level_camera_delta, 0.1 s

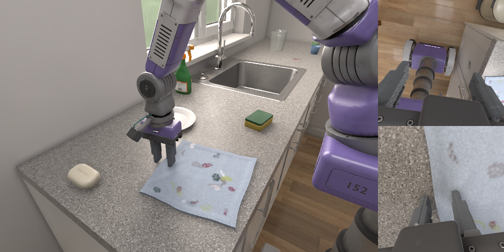R -76 407 486, 0 100 0, 91 0 -42, 33. L 199 150 36, 0 100 0, -83 0 56, 94. Camera 428, -1 53 85, 100 2 0

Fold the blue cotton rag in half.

R501509500500500500491 L500500500
